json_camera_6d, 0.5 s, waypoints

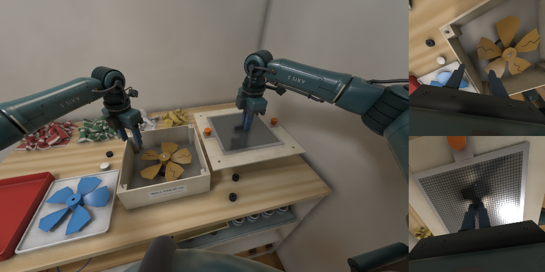R 148 -39 579, 0 76 65, 24 63 -74, 9. L -250 13 559, -1 76 65, 91 27 -31, 54. Base. Camera 533, 0 -76 -65
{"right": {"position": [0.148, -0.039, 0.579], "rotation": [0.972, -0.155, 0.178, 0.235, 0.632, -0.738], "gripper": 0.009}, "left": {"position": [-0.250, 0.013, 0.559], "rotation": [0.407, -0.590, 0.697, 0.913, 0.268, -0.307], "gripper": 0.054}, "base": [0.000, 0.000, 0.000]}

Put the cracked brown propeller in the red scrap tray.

{"right": {"position": [0.148, -0.040, 0.577], "rotation": [0.972, -0.153, 0.179, 0.235, 0.634, -0.737], "gripper": 0.000}, "left": {"position": [-0.152, 0.032, 0.572], "rotation": [0.514, -0.555, 0.654, 0.858, 0.336, -0.390], "gripper": 0.054}, "base": [0.000, 0.000, 0.000]}
